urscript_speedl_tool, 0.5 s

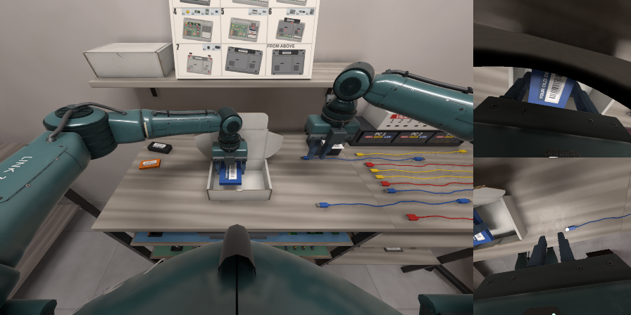R 237 326 338, 0 100 1, 100 0 0, 23. L -22 443 375, 0 100 -1, 100 0 1, 77. Base. Head 0 45. Camera 1318, 0 71 71, 100 0 0

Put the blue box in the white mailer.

speedl(in_tool([0.000, 0.000, 0.000, 0.00, 0.00, 0.00]), a=5) # right
rq_move(201) # right
speedl(in_tool([0.001, 0.002, 0.106, 0.00, -0.01, -0.02]), a=5) # left
rq_move(87) # left
set_base([0.000, 0.000, 0.000])
set_head([0.00, 0.00])
